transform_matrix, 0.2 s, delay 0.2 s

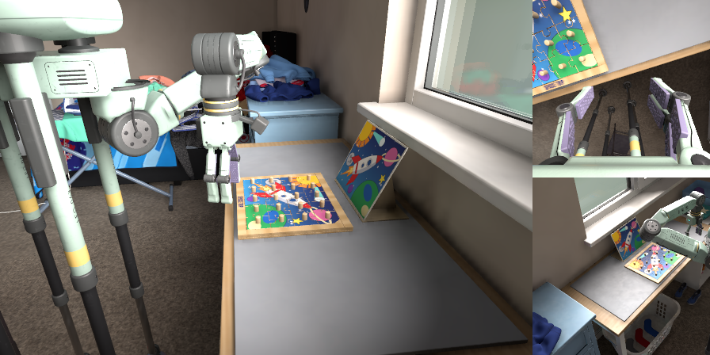R 454 -198 161, 1 0 -100, -33 -94 0, 80. Base. Camera 472 -826 452, 9 91 -41, 99 -11 -3
matrix: 0.944 -0.329 0.006 0.454 -0.329 -0.944 0.003 -0.198 0.004 -0.005 -1.000 0.161; gripper: 0.080
base: 0.000 0.000 0.000

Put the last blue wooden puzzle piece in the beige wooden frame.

matrix: 0.945 -0.328 0.000 0.435 -0.328 -0.945 0.002 -0.222 -0.001 -0.002 -1.000 0.169
